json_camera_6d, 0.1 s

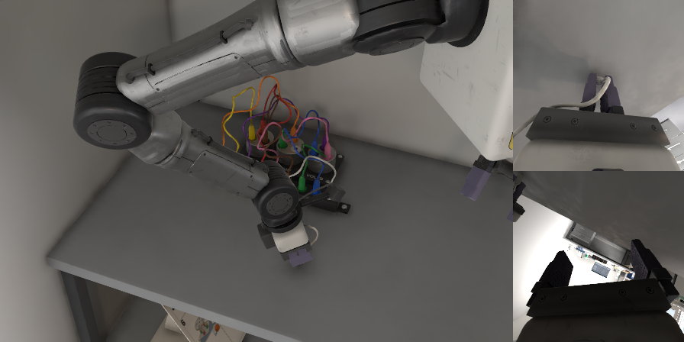R 402 56 1205, -47 88 8, 85 43 30, 94. L 75 146 1272, 30 67 68, 22 65 -73, 11. Base. Camera 1827, 0 -75 -66
{"right": {"position": [0.402, 0.056, 1.205], "rotation": [-0.225, -0.212, 0.951, 0.851, 0.433, 0.298], "gripper": 0.094}, "left": {"position": [0.075, 0.146, 1.272], "rotation": [0.929, -0.367, -0.047, 0.219, 0.648, -0.730], "gripper": 0.011}, "base": [0.000, 0.000, 0.000]}

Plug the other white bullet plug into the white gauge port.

{"right": {"position": [0.402, 0.055, 1.205], "rotation": [-0.225, -0.212, 0.951, 0.851, 0.433, 0.298], "gripper": 0.094}, "left": {"position": [0.075, 0.131, 1.261], "rotation": [0.919, -0.392, -0.025, 0.254, 0.641, -0.724], "gripper": 0.000}, "base": [0.000, 0.000, 0.000]}
